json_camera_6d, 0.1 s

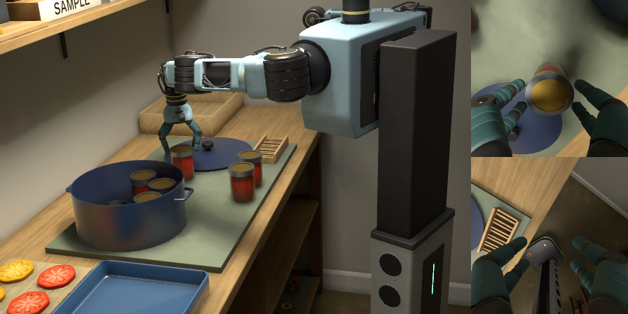R 259 -228 2073, 6 93 37, 96 -15 22, 60, tips 18 -38 131, 19 38 131, -19 39 131, -19 -38 131. L -159 -30 1883, 6 93 37, -97 14 -18, 67, tips 19 42 131, 19 -42 131, -19 -42 131, -19 42 131. Base. Camera 777, -6 -93 -37
{"right": {"position": [0.259, -0.228, 2.073], "rotation": [-0.258, -0.343, 0.903, 0.964, -0.150, 0.218], "gripper": 0.060, "thumb": [0.018, -0.038, 0.131], "index": [0.019, 0.038, 0.131], "middle": [-0.019, 0.039, 0.131], "ring": [-0.019, -0.038, 0.131]}, "left": {"position": [-0.159, -0.030, 1.883], "rotation": [0.216, 0.344, -0.914, -0.974, 0.138, -0.179], "gripper": 0.067, "thumb": [0.019, 0.042, 0.131], "index": [0.019, -0.042, 0.131], "middle": [-0.019, -0.042, 0.131], "ring": [-0.019, 0.042, 0.131]}, "base": [0.000, 0.000, 0.000]}

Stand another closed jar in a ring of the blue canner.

{"right": {"position": [0.259, -0.228, 2.073], "rotation": [-0.258, -0.343, 0.903, 0.964, -0.150, 0.218], "gripper": 0.060, "thumb": [0.018, -0.038, 0.131], "index": [0.019, 0.038, 0.131], "middle": [-0.019, 0.039, 0.131], "ring": [-0.019, -0.038, 0.131]}, "left": {"position": [-0.160, -0.024, 1.886], "rotation": [0.217, 0.348, -0.912, -0.974, 0.137, -0.179], "gripper": 0.067, "thumb": [0.019, 0.042, 0.131], "index": [0.019, -0.042, 0.131], "middle": [-0.019, -0.042, 0.131], "ring": [-0.019, 0.042, 0.131]}, "base": [0.000, 0.000, 0.000]}
